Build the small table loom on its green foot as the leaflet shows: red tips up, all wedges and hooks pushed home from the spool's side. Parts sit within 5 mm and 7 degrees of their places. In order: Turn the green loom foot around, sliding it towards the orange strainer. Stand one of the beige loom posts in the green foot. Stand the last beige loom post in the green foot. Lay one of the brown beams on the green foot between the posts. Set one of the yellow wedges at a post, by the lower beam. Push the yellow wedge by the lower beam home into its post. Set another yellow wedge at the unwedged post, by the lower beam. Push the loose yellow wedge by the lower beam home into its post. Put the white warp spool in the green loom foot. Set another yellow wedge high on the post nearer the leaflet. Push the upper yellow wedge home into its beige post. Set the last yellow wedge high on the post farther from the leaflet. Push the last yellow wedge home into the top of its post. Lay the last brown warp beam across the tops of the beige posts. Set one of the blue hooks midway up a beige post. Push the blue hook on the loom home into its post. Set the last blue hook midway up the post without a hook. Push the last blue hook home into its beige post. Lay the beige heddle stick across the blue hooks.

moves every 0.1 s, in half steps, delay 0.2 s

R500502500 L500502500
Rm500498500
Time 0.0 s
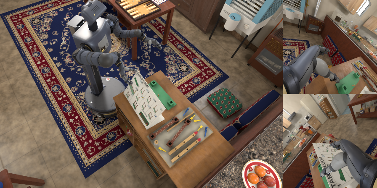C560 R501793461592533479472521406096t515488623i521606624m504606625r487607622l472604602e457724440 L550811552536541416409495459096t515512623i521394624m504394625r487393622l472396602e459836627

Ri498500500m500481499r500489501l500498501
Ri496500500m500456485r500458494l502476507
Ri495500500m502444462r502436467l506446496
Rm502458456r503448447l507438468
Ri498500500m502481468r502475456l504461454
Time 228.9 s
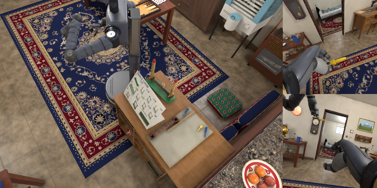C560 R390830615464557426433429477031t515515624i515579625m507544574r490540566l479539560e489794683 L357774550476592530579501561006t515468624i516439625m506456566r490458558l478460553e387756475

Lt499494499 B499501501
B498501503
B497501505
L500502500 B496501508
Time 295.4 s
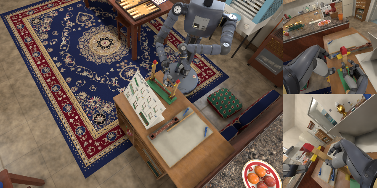C560 R584815456567507426426500433017t515524625i515567626m507544575r490540566l479539559e561819587 L598795470475592470433506574023t515479624i516427625m507457574r490460566l479461559e672749500

R498500510t500505501 L496424574496496477500e457390541
R492500517 L501426576496496477500e457374556
R481500526 L504426577498496481500e464378567
R469498534 L504426577497496484500e472388574
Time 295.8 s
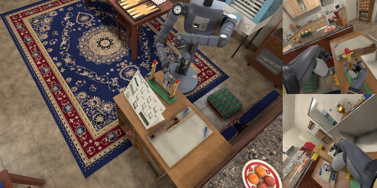C560 R584815457567507426426500433033t515513624i515578626m506544575r490540566l479539559e561819588 L596779483491594467433519572024t515480624i515426625m507457574r490460566l479461559e662733506

R479498540 L510438566e490410560
R505498546e488504541 L520456548501500502500e517440528
R524492544497498508500 L528490509505502515500e546482479
R525482541491494519500 L533530457506506528500e569518443
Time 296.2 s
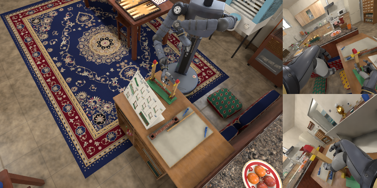C560 R580814465567507426426500433031t515515624i515578626m506544575r490540566l479539559e556819595 L598763500503593464434529570024t515480624i515426625m507457574r490460566l479461559e657709520

R519472537488492527500 L535554421508506533500e584514443
R510462537487492530500 L532556411508506532500e586510452
R504450542485490531500 L528542421504504524500e575514462
R499440547485490531500 L524530437501502513500
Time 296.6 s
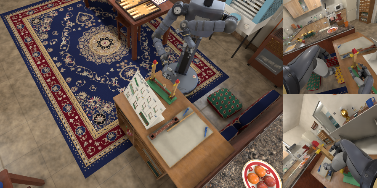C560 R584810474568512428429487431031t515515624i515578626m506544575r490540566l479539559e554819604 L604767493484594468433514573024t515480624i515426625m507457574r490460566l479461559e670709512

R497430547485490531500 L516516458500502504500
R496424546485490531500 L507508481
R495422546485490531500 L502504495
R493422552485490531500
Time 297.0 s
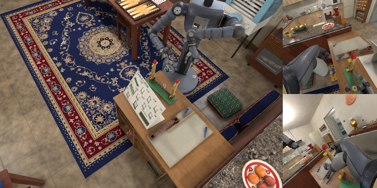C560 R585796484569521431439464429031t515515624i515578626m506544575r490540566l479539559e543812609 L609773479473592471434504575024t515480624i515426625m507457574r490460566l479461559e682713505

R493424553485490531500
R493428552485490531500
R493434552485490531500
R491440552485490531500
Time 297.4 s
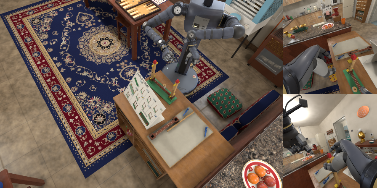C560 R583779495567530433456443430031t515515624i515578626m506544575r490540566l479539559e529797615 L609774478473592471434504575024t515480624i515426625m507457574r490460566l479461559e682713505

R491448552485490531500
R492456554485490531500
R492468554485490531500
R492478554485490531500
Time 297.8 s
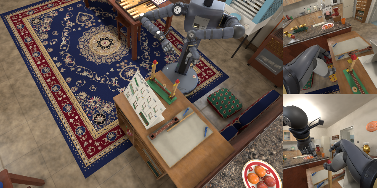C560 R581766507564539434476428435031t515515624i515578626m506544575r490540566l479539559e520780624 L609774478473592471434504575024t515480624i515426625m507457574r490460566l479461559e682713505

R493488552485492531500
R495494548486492528500
R495500546486490528500e511484548
R495506546487490530500e516498545
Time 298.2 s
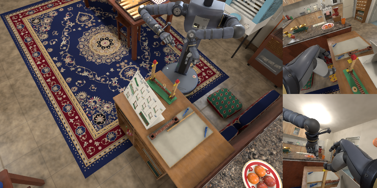C560 R579760519558546433500418443031t515515624i515578626m506544575r490540566l479539559e519770636 L609773478473592471434504575024t515480624i515426625m507457574r490460566l479461559e682713505

R492510545485490531500e519506546
R493512543485490531500e520508539
R494514540485492531500
R494514536485492531500
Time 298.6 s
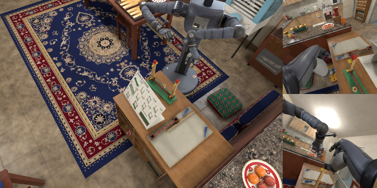C560 R578761529552552432523415453031t515515624i515578626m506544575r490540566l479539559e523770647 L609774478473592471434504575024t515480624i515426625m507457574r490460566l479461559e682713505

R496514530488490532500
R497512523488490532500 L500502500
R497510519485492531500
R498508516485492531500
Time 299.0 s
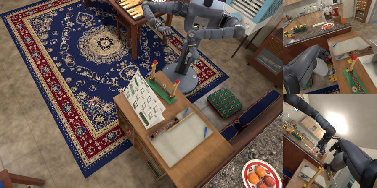C560 R576764537543556429546419464031t515515624i515578626m506544575r490540566l479539559e527773654 L609773479473592471434504575024t515480624i515426625m507457574r490460566l479461559e682713505

R500506511489492525500
R500504504495496513500
hold
hold
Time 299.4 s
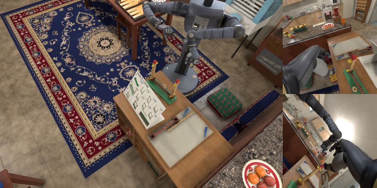C560 R575765541535557426565428475031t515515624i515578626m506544575r490540566l479539559e529775656 L609773479473592471434504575024t515480624i515426625m507457574r490460566l479461559e682713505

hold
B506500502
B519500505
B534500510
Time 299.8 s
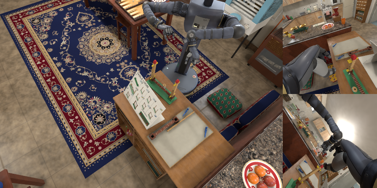C560 R575765541534557425566429476031t515515624i515578626m506544575r490540566l479539559e529775656 L609773478473592471434504575024t515480624i515426625m507457574r490460566l479461559e682713505

R496508486 B546501515
B553501518
B556501517
B553501515
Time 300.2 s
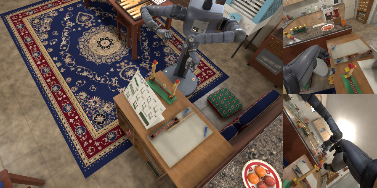C560 R572765524536557426567429478031t515515624i515578626m506544575r490540566l479539559e524775641 L607773462474592469431505573024t515480624i515426625m507457574r490460566l479461559e680713493

B544501512
B532501508
B517500504
B505500498
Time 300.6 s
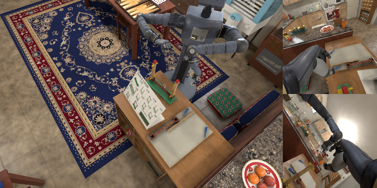C560 R569766498540558429568429480031t515515624i515578626m506544575r490540566l479539559e515775613 L607774438475592469428504570024t515480624i515426625m507457574r490460566l479461559e678713473

B499500490
B499500481
B500500473
R496504495 L496506495 B500500465
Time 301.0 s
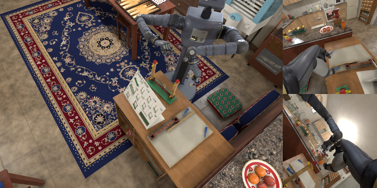C560 R568765498539557428568429480031t515515624i515578626m506544575r490540566l479539559e514775608 L605773438474592469429504571024t515480624i515426625m507457574r490460566l479461559e677713468

B500500458
R499502503 L499502503 B500500451
L501498506 B500500444
B500500438
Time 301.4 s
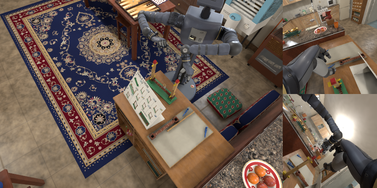C560 R559765506530558424565429472031t515515624i515578626m506544575r490540566l479539559e518775622 L589774442471592472438504578024t515480624i515426625m507457574r490460566l479461559e666713466

L498502501 B500500433
B500500429
R500502500 B500500425
B500500422
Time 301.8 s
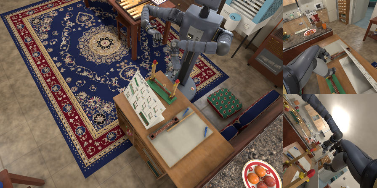C560 R548765524515557419558429460031t515515624i515578626m506544575r490540566l479539559e529775644 L565773456466592478454504589024t515480624i515426625m507457574r490460566l479461559e645713463

B500500421
R501502502 B500500420
L500502500 B500500420
B500500421
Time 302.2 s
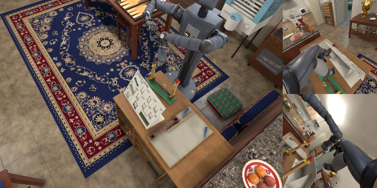C560 R539765549495557418547429447031t515515624i515578626m506544575r490540566l479539559e549775669 L539773478462592487477504597024t515480624i515426625m507457574r490460566l479461559e619713466

B500500423
B500500426
B500500430
B499500435
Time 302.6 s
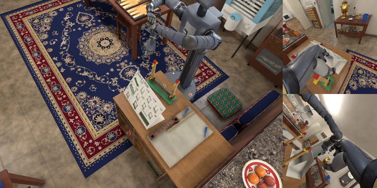C560 R535765575476557422533429438031t515515624i515578626m506544575r490540566l479539559e575775689 L518774506460592496501504600024t515480624i515426625m507457574r490460566l479461559e593713475

R501502497 B499500440
B500500447
B500500454
L500502496 B500500461
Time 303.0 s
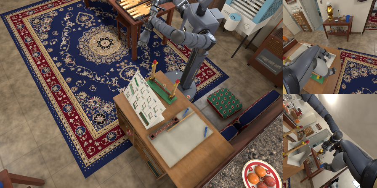C560 R538765596461557428520429432031t515515624i515578626m506544575r490540566l479539559e600775700 L508773531460592504520504598024t515480624i515426625m507457574r490460566l479461559e574713487

B500500469
B500500478
R498502496 B500500487
L501502497 B500500495
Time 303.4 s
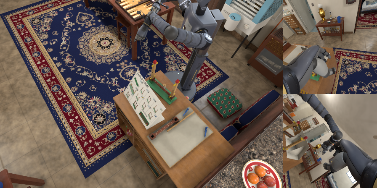C560 R541765607453557433512429431031t515515624i515578626m506544575r490540566l479539559e616775704 L504773546461592509531504595024t515480624i515426625m507457574r490460566l479461559e564713496

hold
hold
hold
hold
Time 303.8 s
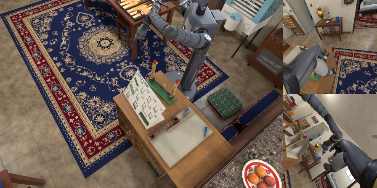C560 R541765608452557434511429430031t515515624i515578626m506544575r490540566l479539559e619775705 L503773548461592509533504594024t515480624i515426625m507457574r490460566l479461559e562713498

hold
R500506500 L500506500
R500518500e498512501 L500518500e502512499
R500534500e496530502 L500534500e502528499
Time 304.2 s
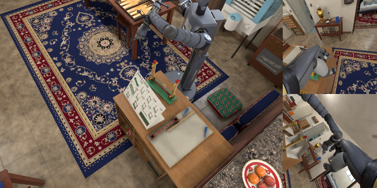C560 R541765608452557434511429430031t515515624i515578626m506544575r490540566l479539559e619775705 L503773548461592509533504594024t515480624i515426625m507457574r490460566l479461559e562713497

R500546500e498540501 L500546500e502540499
R500554500e500542500 L500554500e500544500
R499552498e498542501 L500552500e500542500
R499544498e496540500 L500544500e502538499
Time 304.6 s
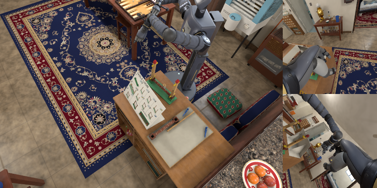C560 R541773608452557434511429430031t515515624i515578626m506544575r490540566l479539559e619781705 L503781548461592509533504594024t515480624i515426625m507457574r490460566l479461559e562720498

R500542500e498538501 L500542500e502536499
R500542500e498536501 L502540499e502536499
R500538500e496534502 L502538499e502534499
R500530500e495530502 L500530500e504530498
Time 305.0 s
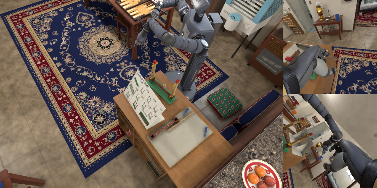C560 R541783608452557434511429430031t515515624i515578626m506544575r490540566l479539559e619791705 L503792548461592509533504594024t515480624i515426625m507457574r490460566l479461559e562729498

Re493518503 Le506516499
L499504498
hold
hold
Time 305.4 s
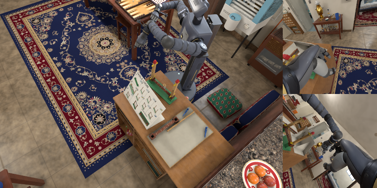C560 R541788608452557434511429430031t515515624i515578626m506544575r490540566l479539559e619798705 L503796548461592509533504594024t515480624i515426625m507457574r490460566l479461559e562736497

hold
L489518496
R500504500 L481530491
L491534475502496490500
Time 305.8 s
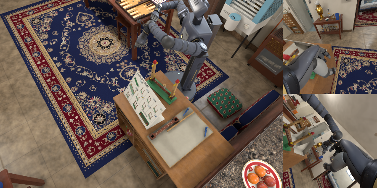C560 R541788608452557434511429430031t515515624i515578626m506544575r490540566l479539559e619798705 L503796548461592509533504594024t515480624i515426625m507457574r490460566l479461559e562736497

L509530461506490480500
L522512462507494473500
L531496471510504469500
L532488479511510466500
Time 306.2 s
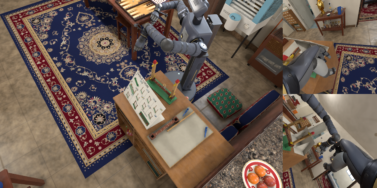C560 R541788608452557434511429430031t515515624i515578626m506544575r490540566l479539559e619798705 L503803542470595510529499596024t515480624i515426625m507457574r490460566l479461559e561740494

L531486482513512466500e518492466
L531486482514512467500
L536482482515512469500
L539482480517514470500
